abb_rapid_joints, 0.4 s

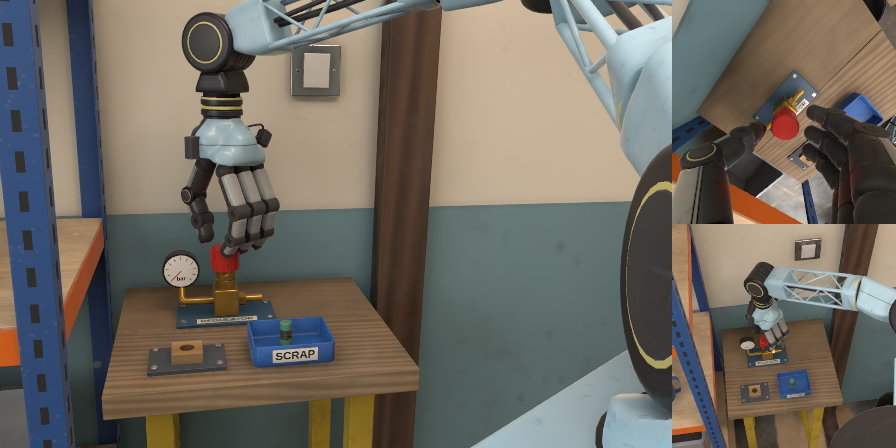R joints 49 62 69 86 -59 73 -164, 801 -122 133, 0 0 -100, -98 -19 0, 55, tips 0 -40 176, 30 38 178, 0 38 178, -30 38 178. Torso joints 479. Camera -7 376 398, 72 -65 -25, -66 -75 3
MoveAbsJ [48.7,62.4,68.8,85.7,-58.7,73.4,-163.9], vmax, fine, tool0;
g_MoveTo 55.4;
Set_thumb [0.0,-40.4,175.9];
Set_index [30.3,37.6,178.3];
Set_middle [0.0,38.2,178.1];
Set_ring [-30.3,38.4,178.4];
Set_torso [478.6];

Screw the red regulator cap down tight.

MoveAbsJ [48.8,64.1,68.9,86.4,-60.5,72.6,-172.3], vmax, fine, tool0;
Set_thumb [0.0,-41.3,175.8];
Set_index [30.3,37.7,178.3];
Set_middle [0.0,38.2,178.0];
Set_ring [-30.3,38.5,178.3];
